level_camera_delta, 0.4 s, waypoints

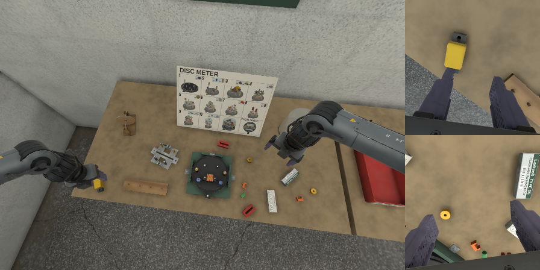R 307 699 225, 0 100 0, 75 0 -66, 94. L -429 747 131, 1 100 0, 92 0 40, 47. Base. Head 7 66. Camera 838, 0 91 41, 100 0 0

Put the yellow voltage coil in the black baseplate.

R500501500500500500500 L466510498500507501500 B500500500 E499500
